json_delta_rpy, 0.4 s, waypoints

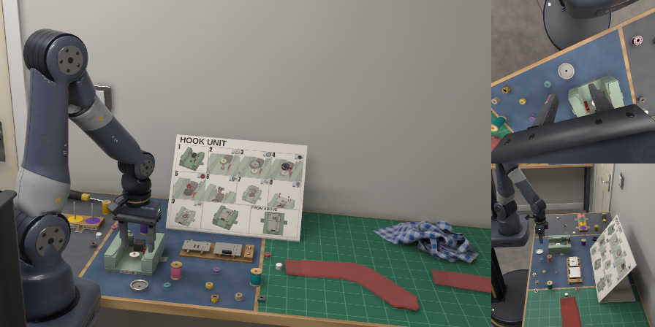R 283 -156 111, 0 0 -100, 11 99 0, 60. Base. Camera -907 -490 814, 93 6 -36, 8 -99 6

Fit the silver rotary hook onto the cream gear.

{"arm": {"position": {"x": -24.1, "y": -7.8, "z": -25.7}, "rotation": {"roll": -0.3, "pitch": -0.1, "yaw": -24.2}}, "base": {"forward": 0.1, "left": 0.0, "turn_left": 0.0}}
